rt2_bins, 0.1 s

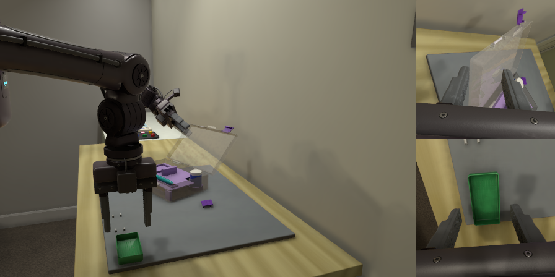R 342 -376 74, 0 0 -100, 99 -13 0, 64. L 656 78 148, 42 -77 -48, -45 -64 62, 42. Base. Camera 218 -971 375, 43 87 -22, 90 -44 1

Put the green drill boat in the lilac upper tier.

0 128 128 120 128 128 128 106 128 128 128 128 128 128 157 128 128 128
